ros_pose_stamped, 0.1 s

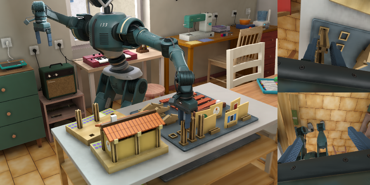R 350 -225 355, 0 0 -100, 0 -100 0, 110. L 321 748 111, 0 0 -100, -29 -96 0, 31. Base. Camera 1275 1344 718, -69 -62 -38, -65 76 -4
right_pose: {position: {x: 0.3504, y: -0.2247, z: 0.3554}, orientation: {x: -1.000, y: 0.000, z: 0.000, w: 0.000}}
right_gripper: {position: 0.1100}
left_pose: {position: {x: 0.3214, y: 0.7477, z: 0.1107}, orientation: {x: 0.989, y: -0.146, z: 0.001, w: 0.001}}
left_gripper: {position: 0.0313}
base: {forward: 0.0000, left: 0.0000, turn_left: 0.000}

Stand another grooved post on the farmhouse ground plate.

right_pose: {position: {x: 0.3504, y: -0.2248, z: 0.3554}, orientation: {x: -1.000, y: 0.000, z: 0.000, w: 0.000}}
left_pose: {position: {x: 0.3211, y: 0.7476, z: 0.0970}, orientation: {x: 0.989, y: -0.146, z: 0.001, w: 0.000}}
base: {forward: -0.0001, left: 0.0000, turn_left: 0.000}
